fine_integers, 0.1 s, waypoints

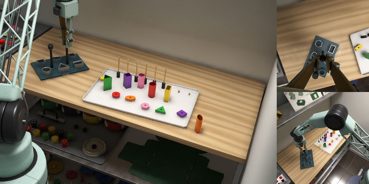R 861 289 999, 0 0 -100, -38 -92 0, 26. Base. Camera -691 -732 1987, 76 29 -57, 40 -91 7
86089,28884,99864,30793,-6164,50,2591,0,0,0

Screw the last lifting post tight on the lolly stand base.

85946,28943,99971,27176,-15718,46,13,-7,-16,1
